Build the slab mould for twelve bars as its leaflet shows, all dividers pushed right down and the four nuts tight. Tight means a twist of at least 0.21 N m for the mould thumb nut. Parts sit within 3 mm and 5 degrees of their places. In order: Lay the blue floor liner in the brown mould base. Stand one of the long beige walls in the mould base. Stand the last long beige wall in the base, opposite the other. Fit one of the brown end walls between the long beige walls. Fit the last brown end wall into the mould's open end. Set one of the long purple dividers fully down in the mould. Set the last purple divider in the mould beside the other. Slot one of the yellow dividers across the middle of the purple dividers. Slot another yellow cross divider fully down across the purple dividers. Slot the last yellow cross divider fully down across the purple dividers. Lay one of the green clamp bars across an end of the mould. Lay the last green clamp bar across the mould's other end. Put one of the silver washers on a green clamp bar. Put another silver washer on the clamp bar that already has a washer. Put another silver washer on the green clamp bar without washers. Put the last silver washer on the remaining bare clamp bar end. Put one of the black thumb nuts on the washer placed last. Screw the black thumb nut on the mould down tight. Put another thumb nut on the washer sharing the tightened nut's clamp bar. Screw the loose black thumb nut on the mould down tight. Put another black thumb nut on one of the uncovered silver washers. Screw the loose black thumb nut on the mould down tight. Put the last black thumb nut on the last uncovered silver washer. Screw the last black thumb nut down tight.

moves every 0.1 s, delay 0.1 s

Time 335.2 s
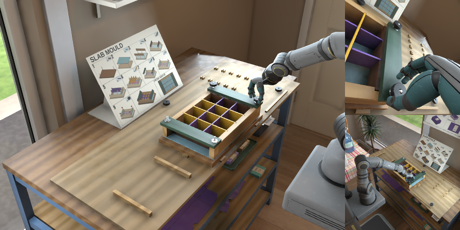C534 R582691557500600500463500593035t513516605i520562605m505563605e635604480

hold
R499502504
R497502508
R491502508
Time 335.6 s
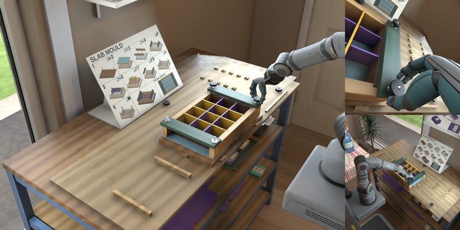C534 R582691557500600500463500593035t513516605i520562605m505563605e634604480

R484501507
R482500509
R483500514t502505499
R491500520t502508499
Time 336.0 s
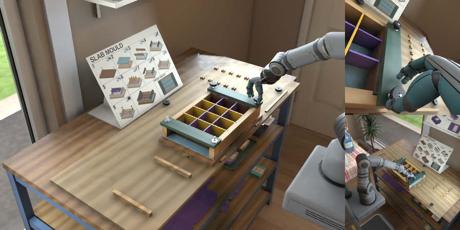C534 R578691559500600500463500593041t512509605i520562605m505563605e626605481

R500501522t501511499
R510500520t498511499
R518500514t495509499
R522501505t493504499
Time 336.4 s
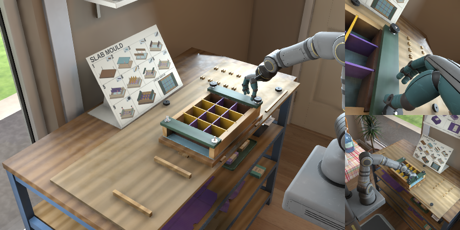C534 R577691565500600500463500593032t519518604i520562605m505563605e622606482

R521501495t493499500
R516501487t494496500
R508500482t496494501
R498500480t498492501
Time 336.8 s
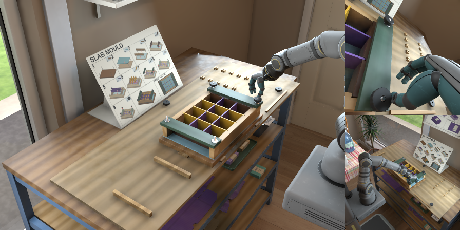C534 R583691565500600500463500593026t511524603i520562605m505563605e627605482

R490500482t500492501
R483500489t503494501
R479500497t506495501
R479500506t508498501
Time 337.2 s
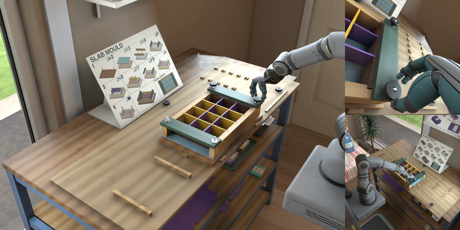C534 R581692559500600500463500593037t506513604i520562605m505563605e630604480

R483500514t509502501
R491501520t507507501
R500501522t504510500
R510500519t501512500
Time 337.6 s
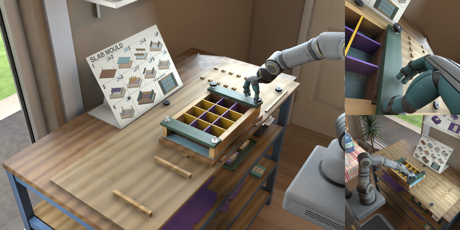C534 R576692562500600500463500593043t517508605i520562605m505563605e623606482

R517500516t497511499
R517500513t495508499
R514501511t493502499
R515501502t491498500
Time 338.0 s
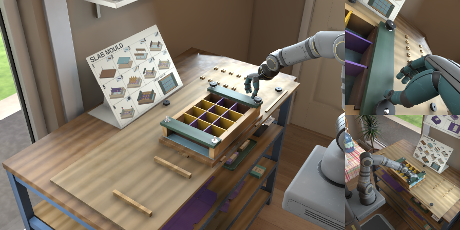C534 R580692568500600500463500593028t519522604i520562605m505563605e623606484

R518500493t495496500
R517499481t497495501
R510499475
R497499473
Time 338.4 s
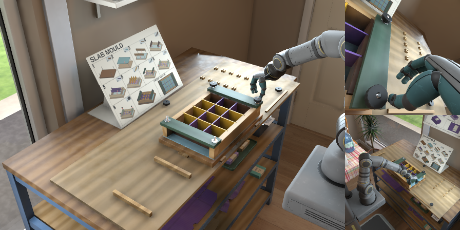C534 R586692565500600500463499593032t513518604i520562605m505563605e630604481

R487499476
R486499484
hold
hold
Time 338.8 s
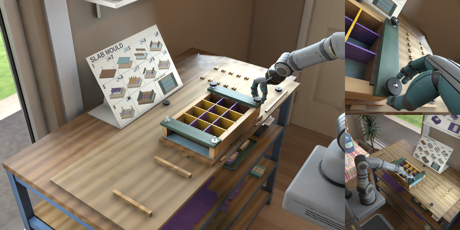C534 R583691557500600500463500593034t512516605i520562605m505563605e634604479

hold
hold
R500500501t500506500i500495500m500495500
hold
Rt500506500i500495500m500495500
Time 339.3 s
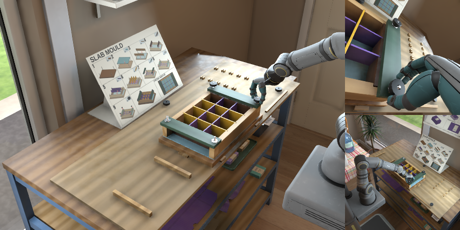C534 R582691557500600500463500593028t512519605i520559605m505560605e634604479

Rt500501500i500495500m500495500
Ri500495500m500495500
Ri500499500m500495500
Rt501510498i500496499m500497499
Rt502525492i499490497m500492496
Rt504535485i498484494m500486492
hold
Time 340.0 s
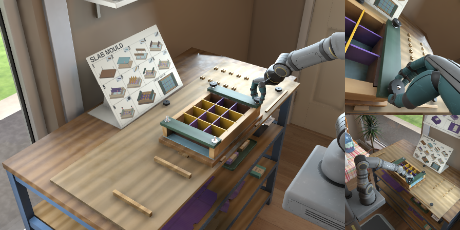C534 R582691557500600500463500593021t513522604i521555605m506555605e634604479

Rt503533486i497483494m499484493
Rt503535485i497483494
Rt503536483i497482493m499483492
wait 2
Rt505536482
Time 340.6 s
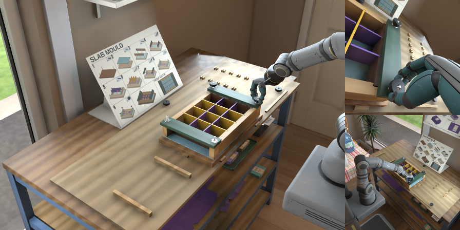C534 R582691557500600500463500593020t514522605i521554605m507555605e634604479

hold
Rt504536482
hold
Rt503536482
Rt502537482
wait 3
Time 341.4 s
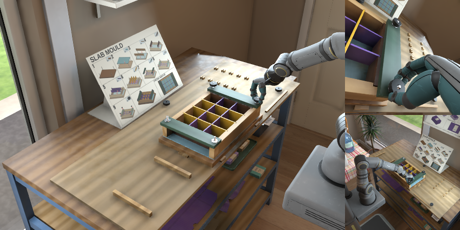C534 R582691557500600500463500593020t513522604i522554605m507555605e634604479

R499500500499515500500
R499500500499530500500
R499500501500544500500
R499500502501550500500
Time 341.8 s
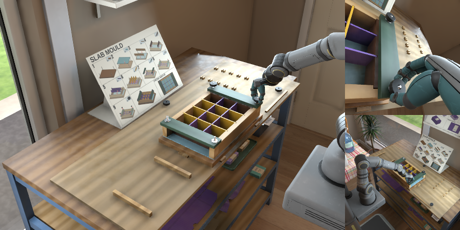C534 R582691557500600499489501599020t509523604i522554605m507557605e631604480

R500500502501553499500e461507504
R500500502500554499500
R501499502500555499500
R502499502500554500500
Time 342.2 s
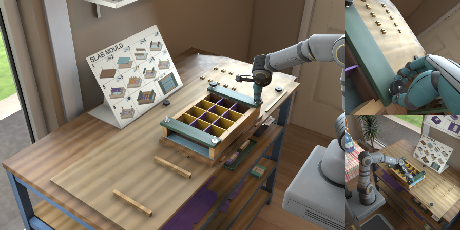C534 R582691557500600499541500591019t506523604i522553605m508557605e621606481

R502500501500542500500
R502500500500525500500
hold
hold
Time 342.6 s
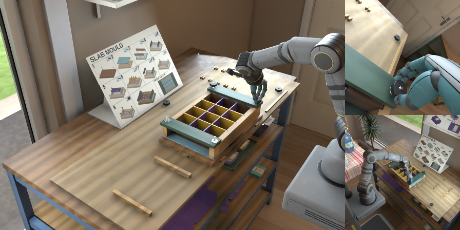C534 R582692557500600500577500564018t503524603i522552604m508557605e608611483

R502499500
hold
R502499500499506500500
R503499500500523500500
R503499501500542500500
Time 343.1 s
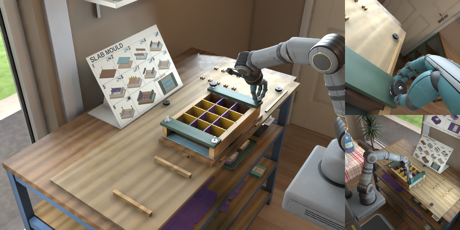C534 R582692557500600500581500558018t503524603i522551604m508557605e606612484

R503499501500554500500
R503500500499553501500
R503500499499537501500
R502499499
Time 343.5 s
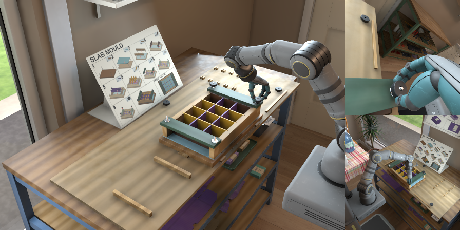C534 R582692558500600500600500510017t500525602i522550604m509557605e598619489

hold
hold
Rt523533485
Rt519532487i497489496m496483493
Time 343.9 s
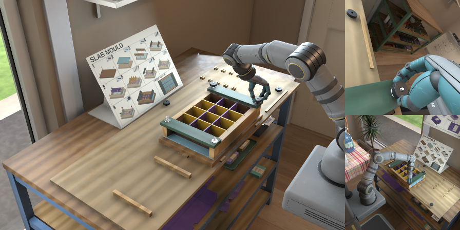C534 R582692558501600500600499500015t498525602i522549604m509557605e596621492

Rt510514497i498495498m498492497
Rt498501499i499500500m501500500
Rt498500499i499501499m501501500
Rt499499499m500501500
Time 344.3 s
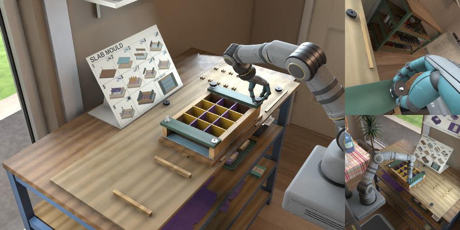C534 R582691558500600500600500500019t498523602i522551604m510558605e596621492

Rt500499500i500502500m500502500
Rt500497500i500503500m500504500
Rt507490502i501511501m499509500
Rt511492502i499512501m497506500
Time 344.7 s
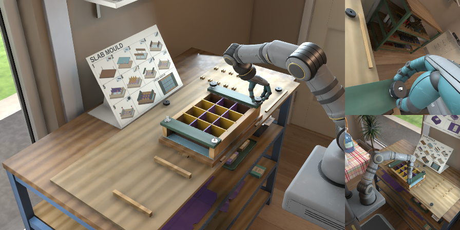C534 R582691557500600500600500500027t499519602i523555604m510563605e596621492

Rt511495502i497510501m497502500
Rt508499501i497504501m497498500
Rt505501501i498500500
Rm499498500
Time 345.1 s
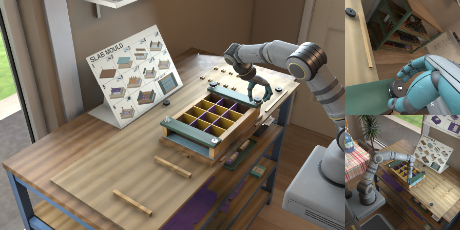C534 R582691557500600500600500500038t510514604i520565605m506565605e596621492

R500500500i500499500
R500500498t501500500
R500500498500491500500
R501500499500478500500
R500500500500467500500
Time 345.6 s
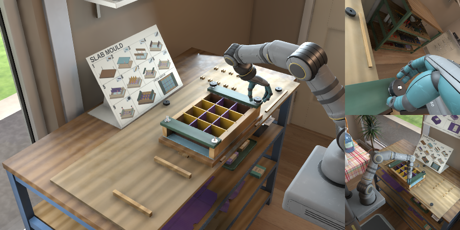C534 R582691557500600500600500504036t512515605i520564605m506564605e597619490

R500499500500462500500
R499499500500469500500
R500500500500481500500
hold
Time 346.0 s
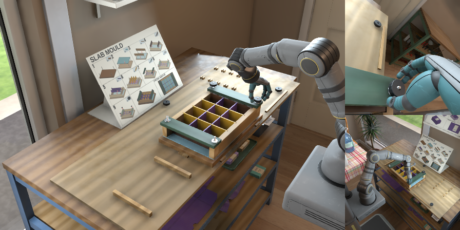C534 R582691557500600499592500539036t512515605i520564605m506564605e602615486

hold
hold
Rt500502500i500499500m500498500
Rt500506500i500495500m500495500
Rm500495500
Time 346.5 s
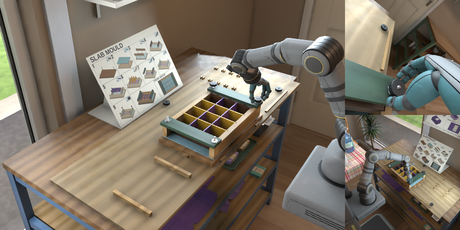C534 R582692557500600500589500545035t512515605i520563605m506563605e603614485

Rt500505500i500495500m500495500
Rt500505500i500495500m500494500
Rt500500499i500495500m500495500
Rt500503499i500498499m500498499
Rt502518495i499493498m499493497
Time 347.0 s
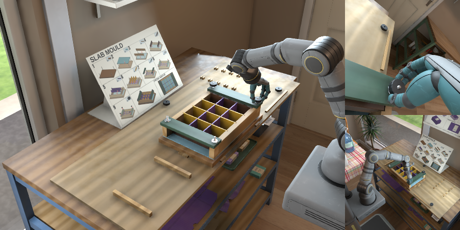C534 R583691557500600500589500545025t512519605i520557606m506556606e603614485

Rt504532488i498487495m499487493
Rt505537483i498483494m499483492
Rt504535484
Ri497483494m499482492
hold
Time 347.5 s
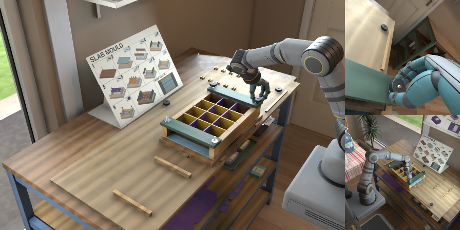C534 R582692557500600500589500545021t513523604i521556605m505556605e603614485

hold
Rt506534484
Rm501484493
hold
Ri498482494
hold
Rt505534484m502485493
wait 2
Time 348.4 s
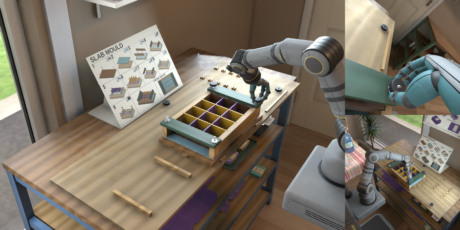C534 R582692557500600500589500545020t514522604i521555605m505555605e603614485

hold
R500499502500520500500
R501499502500539500500
R501500502500555500500m498483492
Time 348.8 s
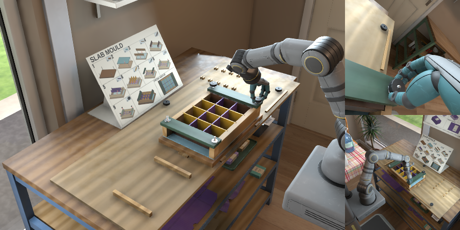C534 R582691557500600500593500536021t512522604i521555605m507556605e600616487

R501500502500556500500t508535484
R501499502500541500500t513534484
R501499501
hold
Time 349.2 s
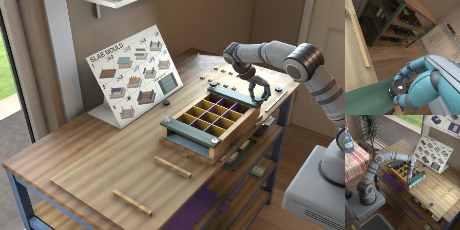C534 R582692557500600500598500481018t503524603i521553605m508556605e594624495

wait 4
R501498500
R501498500500502500500
hold
hold
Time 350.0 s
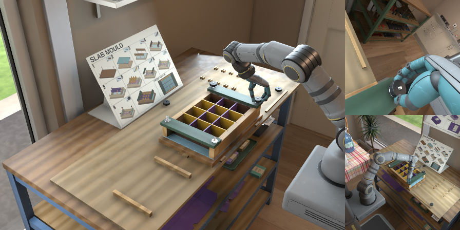C534 R582692557500600500598500478017t503524603i521552605m508556605e594624495

hold
R501498501499514500500
R501498501499526500500
R501498501500526500500
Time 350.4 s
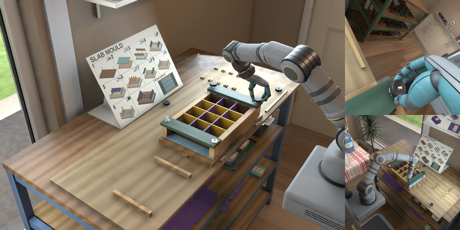C534 R582691557500600500594499467018t504524603i521553605m508556605e593626497

hold
hold
hold
hold
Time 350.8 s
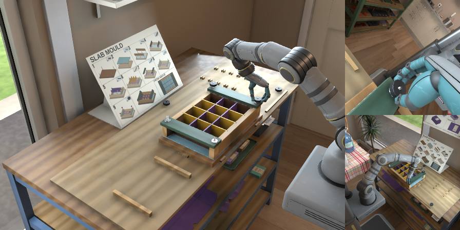C534 R583691557501600500589500455017t501524603i522552605m508556605e592627499

R501498500t510517496i498493498m498491497
Rt501500500i500500501m500499500
Rt500499500i500501500m500501500
Rt501499500i500502500m500502500
Rt502499500i500502500m500502500
Rt502498500i500503500m500503500
Rt506491501i499509500m499507500
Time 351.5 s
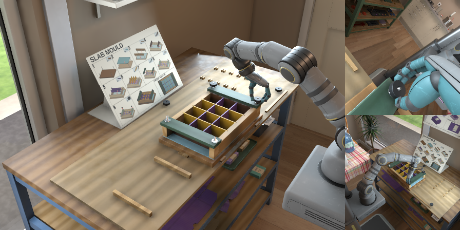C534 R583691557500600500589500454023t501521603i522555605m508558606e593627499

Rt510488501i499510500m498508500
Rt510491501m498505500
Rt506497501i499504500
Rt503501501m499500500
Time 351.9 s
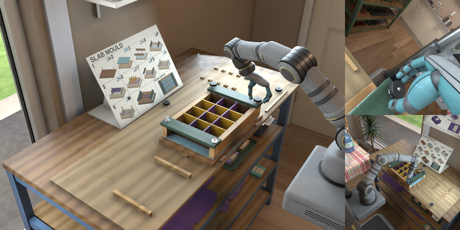C534 R583691557500600500589500454040t510512604i521564605m507565606e593627499

hold
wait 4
R500497501
R500493501
R501485501
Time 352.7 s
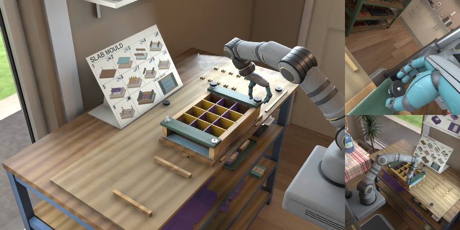C534 R583691557500600500589500454040t512513605i520565605m506566606e593627499

R502476502500499500500
R505473507500496500500
R509476515499492500500
R516488525499487500500
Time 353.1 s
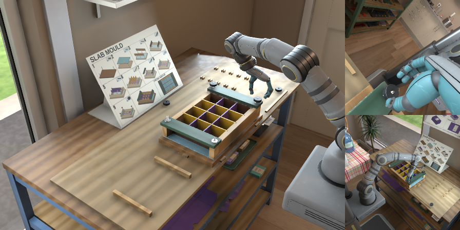C534 R584683558500600500590500456040t512513605i520565605m506566606e594626499

R523502536500481500500
R529514544500476500500
R532522549500473500500
R533526551500472500500
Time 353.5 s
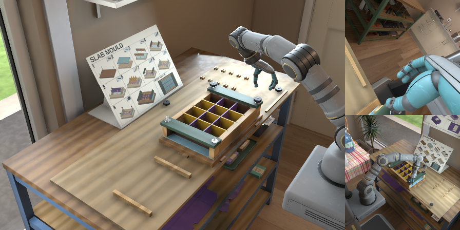C534 R590683568500600499596500473040t512513605i520565605m506566606e596626502

R534527552501472500500
R534527552501471500500
R534527553501471501500
R534528552501471501500
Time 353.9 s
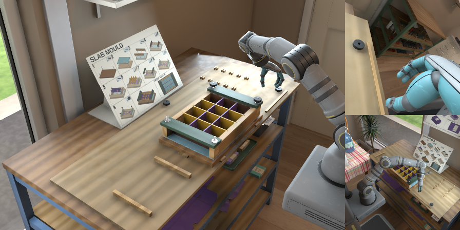C534 R602693587500600499600500509040t512513605i520565605m506566606e598630510

R534528553501471501500
R533527550501473500500
R530524546501475500500
R524519537501479500500
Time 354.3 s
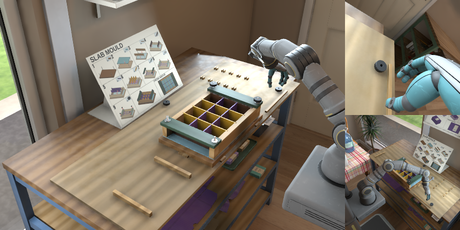C534 R613702604500600499592500540040t512513605i520565605m506566606e603635518

R517514527501485501500
R510509517501490501500
R505505508
R502502503501498500500
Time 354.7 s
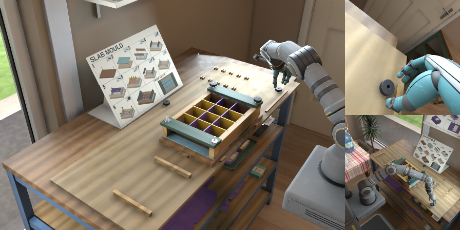C534 R619707613500600499584501555040t512513605i520565605m506566606e606637522

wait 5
R499500500
hold
hold
R499501500
